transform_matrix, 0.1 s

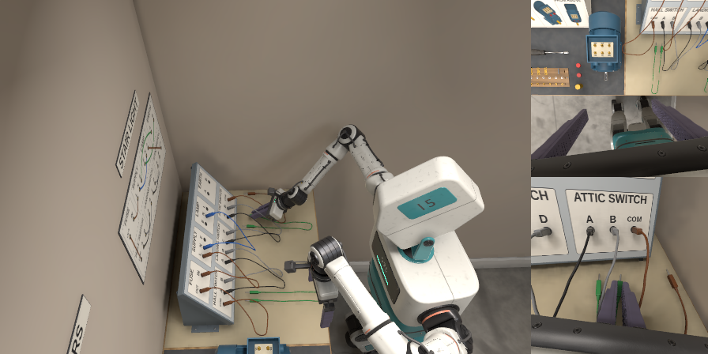R 468 -528 836, 64 -29 -71, -41 -91 0, 10. L 366 74 1229, 0 0 -100, 0 -100 0, 128. Base. Camera 580 608 2427, -9 -64 -76, -99 17 -2
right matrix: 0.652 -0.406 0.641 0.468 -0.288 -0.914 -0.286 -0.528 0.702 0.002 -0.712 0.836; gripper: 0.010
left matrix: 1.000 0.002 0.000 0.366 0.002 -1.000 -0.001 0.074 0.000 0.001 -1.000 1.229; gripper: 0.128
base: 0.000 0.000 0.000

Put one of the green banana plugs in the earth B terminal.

right matrix: 0.651 -0.403 0.644 0.441 -0.286 -0.915 -0.283 -0.527 0.703 0.000 -0.711 0.859; gripper: 0.000
left matrix: 1.000 0.002 0.001 0.365 0.002 -1.000 -0.001 0.074 0.001 0.001 -1.000 1.229
